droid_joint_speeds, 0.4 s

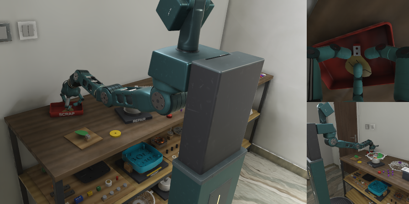R joints -2 64 34 13 -48 160, 781 40 842, 21 1 -98, -94 -29 -20, 28, tips 0 -22 136, 20 11 136, -19 11 136. Torso joints 534. Base. Camera -456 582 1530, 65 -62 -44, -66 -75 7

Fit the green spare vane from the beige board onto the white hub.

[0.00, 0.05, 0.26, -0.05, -0.30, 0.08, 0.81, 0.000, 0.000, 0.000, 0.000, 0.000, 0.000, 0.000, 0.000, 0.000, 0.000, 0.000, 0.000, 0.000]
